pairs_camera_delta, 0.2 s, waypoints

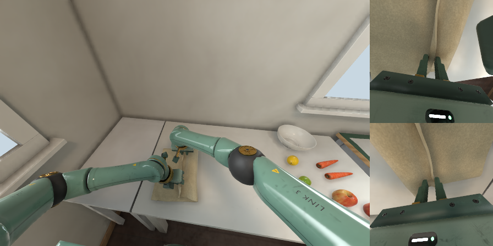R -2 170 705, 9 55 83, -99 -3 13, 18. L -26 280 586, 39 57 72, 92 -19 -35, 18. Base. Head 8 42. Camera 659, 0 -74 -67

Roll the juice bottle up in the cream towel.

R: position x=-2 y=-1 z=-1 rotation rx=+0.0 ry=-0.4 rz=-0.3 grip=+5 | L: position x=-2 y=-1 z=-1 rotation rx=+0.0 ry=+0.0 rz=+0.1 grip=+4 | base forward=+0 left=+0 turn_left=+0.0 | head pan=+0.1 tilt=+0.0
